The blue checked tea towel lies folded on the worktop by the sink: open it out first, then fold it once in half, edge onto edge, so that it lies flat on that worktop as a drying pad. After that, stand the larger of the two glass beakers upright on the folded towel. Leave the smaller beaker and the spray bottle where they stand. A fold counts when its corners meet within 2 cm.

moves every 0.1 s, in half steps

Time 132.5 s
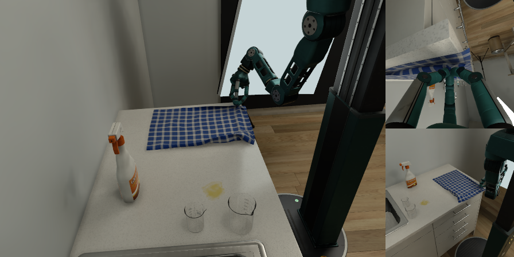C534 R542663549481567428568456441000t500492653i508505653m494504654e590640524

R507514517
hold
R501500502
hold
R500500500
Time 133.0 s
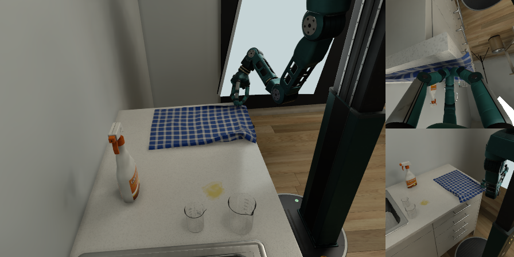C534 R543665552480567429566455440000t500492653i508505653m494504654e590640525

hold
Rt500509494i488493491m512493491
R502502499t500488500i506504499m493504499
R504502501t500467501i528516500m473516500
R507502502t500463501i530517501m467519501
R508500504i530517500m468518500
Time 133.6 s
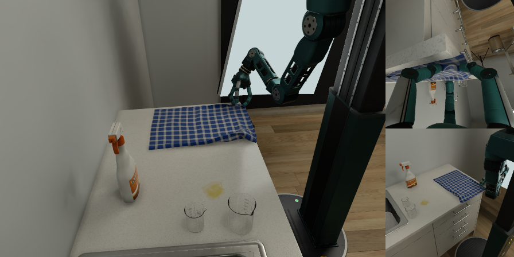C534 R544664552480567429566455440051t500469652i532518654m470518654e590640525

R505502509t500472499
R502504518t500473499
R501502529t500473500
R501492537t500475500
R500478542t500478501
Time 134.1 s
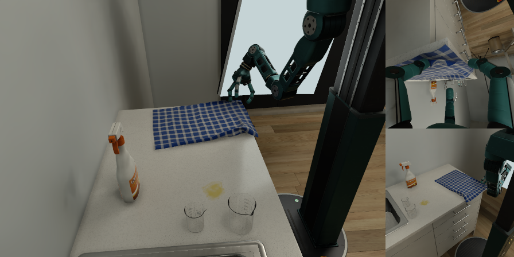C534 R545662558480567429566456440090t500441651i544525652m456525652e590638530

R489464533504500501500
R474450510516498510500t500505501
R459452483522494510500t500513502
R447464464524492503500t500514501
R435478453525498492500
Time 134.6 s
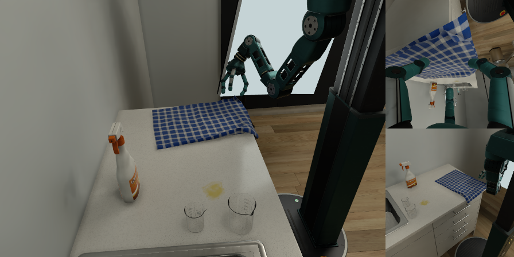C534 R535651557480578441570469436086t500447652i544525652m456525652e585636531

R429494447522506483500t500504500
R426500443521512481500
R425502442522512483500
R429502440523508487500
R429502438524504490500
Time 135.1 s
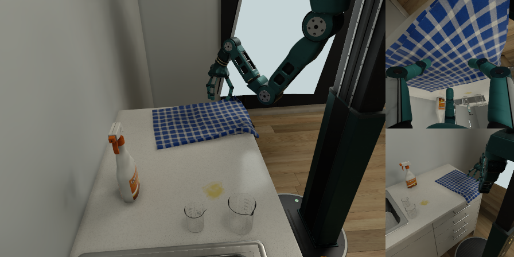C534 R515652542489591460560474424085t500449652i544525652m456525652e573637520

R427502441525502492500
R427502441525502492500
R425502442525502494500
R427502439525502494500
R427502439527502492500
